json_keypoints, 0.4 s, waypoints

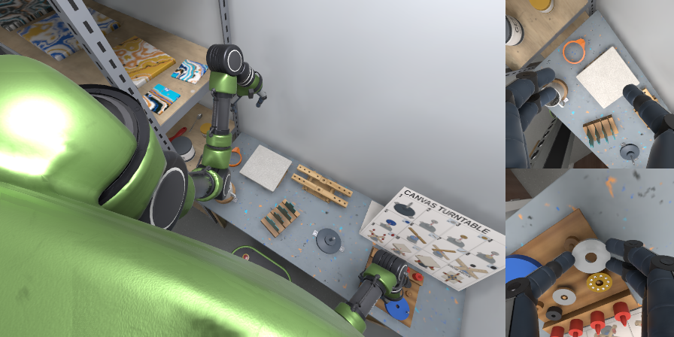R 299 -370 61, 0 -1 -100, 45 89 0, 32, tips 0 -25 145, 12 25 146, -12 24 146. L 545 351 410, 11 17 -98, 71 -71 -4, 74, tips 0 46 145, 12 -45 147, -12 -45 147. Base. Camera 87 34 979, 39 25 -89, 53 -85 0
{"right": {"points": [299.5, -369.5, 180.8, 287.8, -393.5, 60.9, 311.2, -346.8, 60.7], "thumb": [0.0, -24.8, 144.9], "index": [11.5, 25.0, 146.5], "middle": [-11.5, 24.2, 146.3]}, "left": {"points": [531.4, 330.3, 527.8, 577.9, 318.1, 408.3, 511.7, 384.3, 412.5], "thumb": [0.0, 45.9, 145.5], "index": [11.5, -44.9, 147.0], "middle": [-11.5, -45.0, 147.0]}, "base": [0.0, 0.0, 0.000]}

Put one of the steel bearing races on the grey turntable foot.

{"right": {"points": [343.4, -271.9, 219.5, 339.5, -290.0, 99.5, 347.6, -253.4, 99.5], "thumb": [0.0, -14.6, 141.8], "index": [11.5, 15.1, 143.7], "middle": [-11.5, 16.2, 144.1]}, "left": {"points": [531.5, 330.5, 527.8, 577.9, 318.2, 408.2, 511.5, 384.5, 412.5], "thumb": [0.0, 45.8, 145.9], "index": [11.5, -45.3, 147.0], "middle": [-11.5, -45.3, 147.0]}, "base": [-0.1, -0.1, 0.000]}
